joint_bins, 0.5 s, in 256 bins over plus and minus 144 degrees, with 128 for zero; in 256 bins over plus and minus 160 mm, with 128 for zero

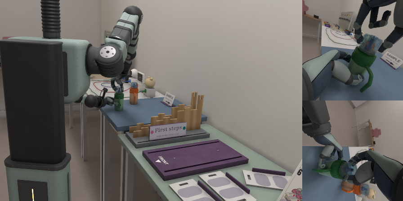R joints 132 11 6 104 -13 6 -67, 570 -162 127, 28 -20 -94, 57 82 -1, 36, tips 10 12 104, 20 60 105, 6 61 105, -8 36 47. L joints 74 -1 50 74 -23 50 -1, 568 -160 45, 37 -87 -34, -92 -39 0, 47, tips 13 -9 104, 19 -69 105, 5 -69 105, -9 -36 47. Torso joints 752. Base. Camera -948 -431 516, 96 5 -28, 7 -100 5

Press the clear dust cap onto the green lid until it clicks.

128 128 128 128 128 128 128 67 127 128 129 128 128 128 128 128 128 128 128 128 128 128 128 128 128 128 128 101 127 128 129 128 128 128 128 128 128 128 128 128 129 128 128 128
